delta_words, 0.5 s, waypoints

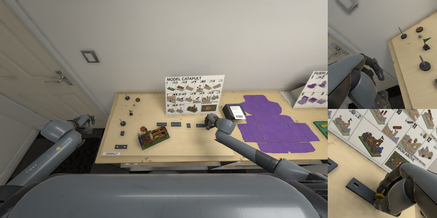R 324 735 362, 0 100 1, 1 -1 100, 13, tips 17 32 124, 25 61 125, 6 62 124, -13 40 67. L -421 591 272, 0 100 0, 27 0 -96, 10, tips 17 -28 108, 26 -65 109, 6 -44 75, -13 -40 66. Base. Head 0 56. Camera 774, 0 83 56, 100 0 0

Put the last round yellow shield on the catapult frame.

R right 0 close 12t500506500i499494500m500495500r500500500 L right 0 open 1t500501500i500500500m500500499r500500500 B500500500
